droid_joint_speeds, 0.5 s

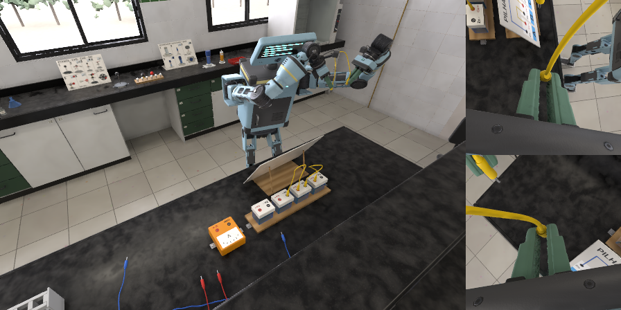R joints 114 -10 -44 73 78 -100 12, 420 157 475, 21 56 -80, 94 -35 0, 10. L joints 112 50 -45 85 124 -115 -33, 405 280 477, -1 -59 -81, -100 3 -1, 10. Torso joints 498. Base. Camera 1391 -606 956, -75 19 -63, 26 96 -3

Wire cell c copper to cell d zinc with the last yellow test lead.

[0.00, 0.00, 0.00, 0.00, 0.00, 0.00, 0.00, 1.00, 0.00, 0.00, 0.00, 0.00, 0.00, 0.00, 0.00, 1.00, 0.000, 0.071, -0.165, -0.028]
